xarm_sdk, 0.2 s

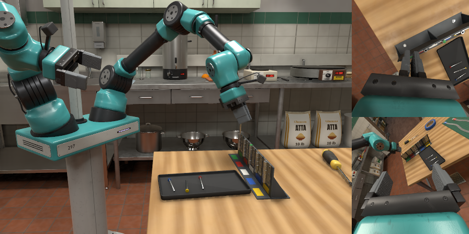R 482 -300 301, 79 55 -29, 41 -81 -42, 94. L 766 72 139, 47 2 -88, 5 -100 0, 7. Camera 1086 -762 355, -56 79 -24, 82 58 0
right.set_servo_cartesian([482.4, -300.0, 301.5, -124.5, -59.5, -24.6])
right.set_gripper_position(850)
left.set_servo_cartesian([765.5, 72.1, 139.0, 179.8, -28.3, 2.9])
left.set_gripper_position(63)

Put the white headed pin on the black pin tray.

left.set_servo_cartesian([765.6, 72.0, 141.0, 179.8, -28.2, 2.9])
left.set_gripper_position(1)
